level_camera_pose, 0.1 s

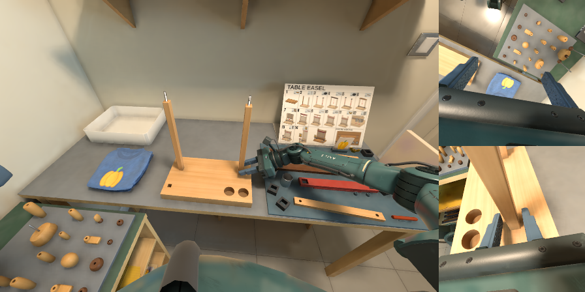R 93 509 443, -87 49 9, 11 0 99, 34. L -340 166 122, 0 100 0, -99 0 -17, 110. Base. Camera 575, 0 66 75, 100 0 0
R523627361413549509511500599034 L415541280500600500401500483110 B500500500

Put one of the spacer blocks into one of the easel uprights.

R524627361
